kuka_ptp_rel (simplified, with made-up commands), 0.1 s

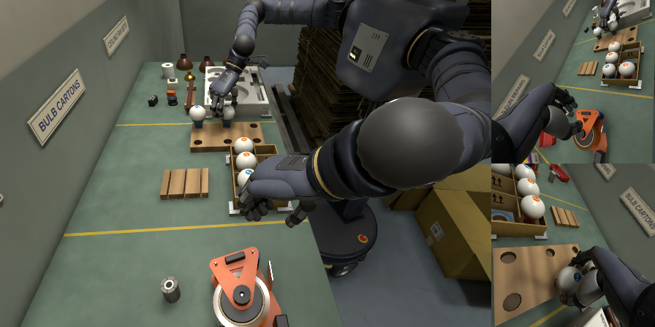R joints 82 46 -92 111 -123 56 -136, 541 -110 87, 0 0 -100, 87 50 0, 53, tips 15 9 125, 24 76 126, 6 77 125, -10 41 66, -21 39 60. L joints 89 47 -58 38 99 -95 -66, 629 448 252, 0 0 -100, -50 86 0, 27, tips 15 -26 124, 21 -68 125, 4 -68 125, -13 -68 122, -27 -71 109. Torso joints 700. Camera 774 657 574, -28 -68 -67, -94 35 4

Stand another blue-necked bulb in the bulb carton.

R: PTP_REL {A1 1.19, A2 0.12, A3 0.57, A4 0.35, A5 1.51, A6 0.99, A7 -0.43}
R: GRIP(34.7)
R: SET_thumb({thumb_x 0.9, thumb_y 6.5, thumb_z 0.0})
R: SET_index({index_x -0.9, index_y -3.4, index_z 0.1})
R: SET_middle({middle_x 0.0, middle_y -3.4, middle_z 0.1})
R: SET_ring({ring_x 0.0, ring_y 0.0, ring_z -3.0})
R: SET_little({little_x 0.0, little_y 0.0, little_z -2.0})
L: GRIP(26.2)
